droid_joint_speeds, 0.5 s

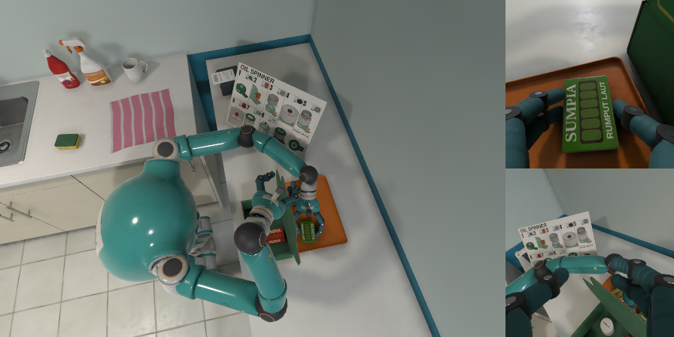R joints 118 56 -6 108 90 -98 129, 477 -79 389, 51 73 -46, 73 -65 -22, 48, tips 0 -33 146, 12 32 146, -12 32 147. L joints 117 33 -68 64 -62 63 -148, 583 -148 23, -12 -69 -71, -96 27 -11, 53, tips 0 34 145, 12 -36 146, -12 -37 146. Torso joints 322. Base. Camera 361 -421 1164, 5 46 -89, 98 -19 -4

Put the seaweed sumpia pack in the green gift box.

[0.00, 0.00, 0.00, 0.00, 0.00, 0.00, 0.00, 0.62, 0.000, 0.000, 0.000, 0.000, 0.000, 0.000, 0.000, 0.000, 0.000, 0.00, 0.00, 0.00, 0.00, 0.00, 0.00, 0.00, 0.72, 0.000, -0.007, 0.000, 0.000, 0.008, 0.000, 0.000, 0.008, 0.000, 0.000, 0.000, 0.000, 0.000]
